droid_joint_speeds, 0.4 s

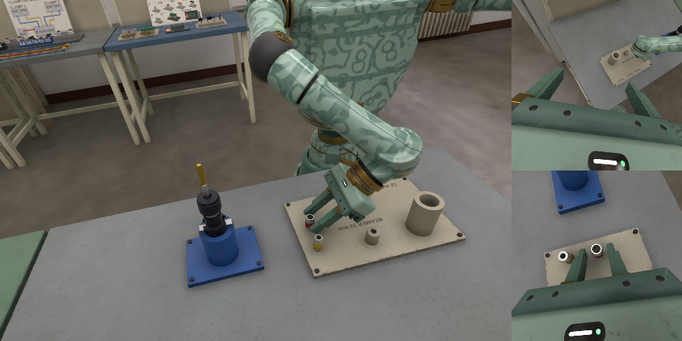R joints 94 10 -121 69 -145 122 105, 538 -223 889, 0 -70 -72, -100 -5 5, 35. L joints 80 59 -30 129 127 -115 -110, 437 225 1224, 56 -38 -73, -55 -84 2, 110. Torso joints 330. Base. Camera 943 -341 1363, -78 2 -62, 9 99 -9

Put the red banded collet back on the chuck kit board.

[0.02, 0.44, 0.32, 0.43, 0.15, -0.41, -0.21, 0.68, 0.00, 0.00, 0.00, 0.00, 0.00, 0.00, 0.00, 0.00, 0.000, 0.000, 0.000, 0.000]
